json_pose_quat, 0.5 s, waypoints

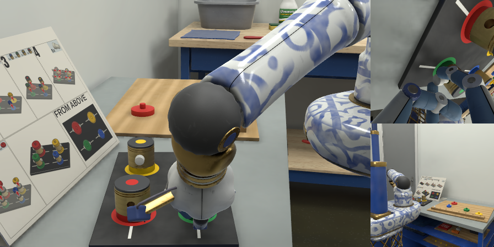R 401 411 46, 11 -57 -81, 15 -80 58, 26, tips 0 29 102, 15 8 148, -14 9 147. Base. Camera 313 980 399, 18 -92 -34, -98 -19 0
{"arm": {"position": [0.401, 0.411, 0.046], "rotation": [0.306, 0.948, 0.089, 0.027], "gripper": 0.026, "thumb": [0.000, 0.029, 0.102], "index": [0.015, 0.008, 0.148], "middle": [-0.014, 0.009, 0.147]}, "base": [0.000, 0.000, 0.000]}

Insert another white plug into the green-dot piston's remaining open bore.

{"arm": {"position": [0.401, 0.403, 0.046], "rotation": [0.305, 0.948, 0.088, 0.031], "gripper": 0.010, "index": [0.008, 0.007, 0.145], "middle": [-0.006, 0.008, 0.144]}}
